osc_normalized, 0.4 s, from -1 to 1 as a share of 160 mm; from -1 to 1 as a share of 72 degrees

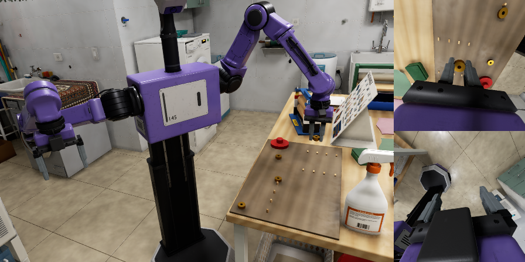R 259 -460 269, 0 0 -100, 0 -100 0, 94. L 418 408 157, 1 0 -100, -84 -54 0, 26. Base. Camera 1044 -433 661, -81 42 -42, 49 87 -9

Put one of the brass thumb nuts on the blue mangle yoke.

[0.000, 0.000, 0.000, 0.000, 0.000, 0.000, -1.00, -0.313, 0.468, 0.175, 0.003, 0.003, 0.113, 0.67, 0.000, 0.000, 0.000]
